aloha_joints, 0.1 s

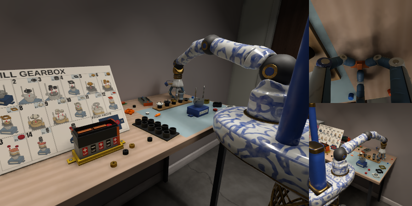R joints 4 68 -7 49 7 63 27, 687 -73 0, 1 0 -100, 80 -60 0, 27, tips 0 -22 132, 18 10 132, -18 11 133. Torso joints 593. Base. Camera -205 667 332, 81 -50 -30, -52 -85 2
[0.070, 1.190, -0.116, 0.856, 0.125, 1.096, 0.469, 0.19, 0.000, -0.022, 0.132, 0.018, 0.010, 0.132, -0.018, 0.011, 0.133, 0.593, 0.000, 0.000, 0.000]

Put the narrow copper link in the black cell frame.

[0.069, 1.196, -0.116, 0.853, 0.124, 1.095, 0.470, 0.13, 0.000, -0.018, 0.133, 0.015, 0.008, 0.133, -0.014, 0.008, 0.133, 0.593, 0.000, 0.000, 0.000]
